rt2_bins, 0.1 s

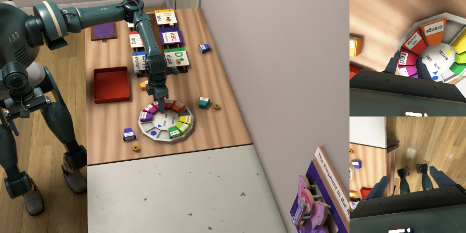R 417 2 227, 0 0 -100, 0 -100 0, 110. L 381 478 34, 0 0 -100, 99 -15 0, 44. Base. Camera 1372 -56 1173, -58 36 -73, 53 85 0

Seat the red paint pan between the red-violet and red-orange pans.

0 128 128 128 128 128 128 0 128 128 128 128 127 128 125 128 128 128
